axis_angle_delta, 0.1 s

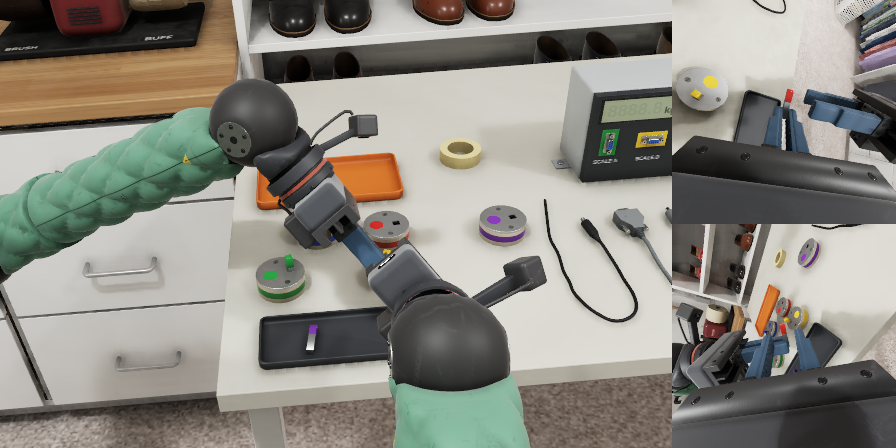R 573 567 114, -8 91 -41, 64 -27 -72, 30. L 544 595 92, 63 -27 -73, 10 -91 41, 7. Camera 552 13 585, -8 80 -59, 100 6 -5

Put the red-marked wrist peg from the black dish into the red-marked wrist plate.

right position: 0.0 0.0 0.0
left position: 0.3 -0.1 -0.1; rotation: 0.10 -0.50 -0.86 0.9; gripper: 0.0
